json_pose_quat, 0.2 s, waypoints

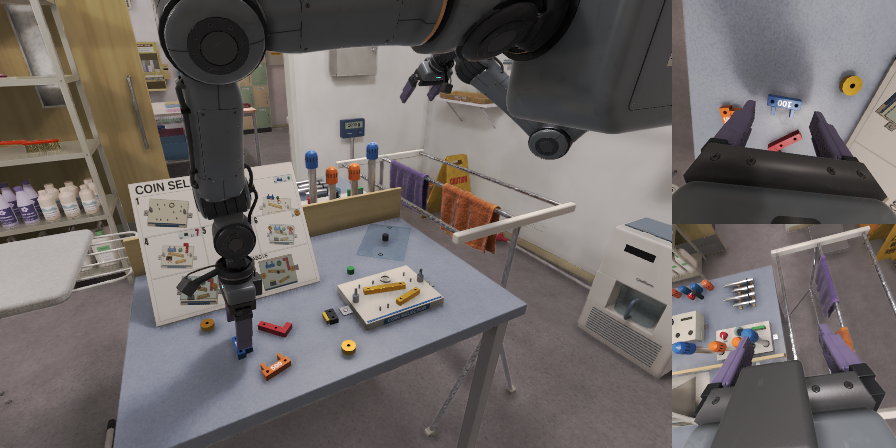R 608 -70 419, 70 0 -72, 0 -100 0, 94. L 202 608 56, -1 10 -100, 100 8 0, 77. Base. Camera -359 627 547, 83 -35 -45, -39 -92 -2
{"right": {"position": [0.608, -0.070, 0.419], "rotation": [0.001, -0.927, 0.000, -0.375], "gripper": 0.094}, "left": {"position": [0.202, 0.608, 0.056], "rotation": [0.036, -0.677, -0.735, -0.035], "gripper": 0.077}, "base": [0.000, 0.000, 0.000]}

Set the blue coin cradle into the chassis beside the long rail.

{"right": {"position": [0.608, -0.070, 0.420], "rotation": [-0.001, -0.929, 0.000, -0.371]}, "left": {"position": [0.202, 0.607, 0.059], "rotation": [0.003, -0.677, -0.736, -0.006]}}
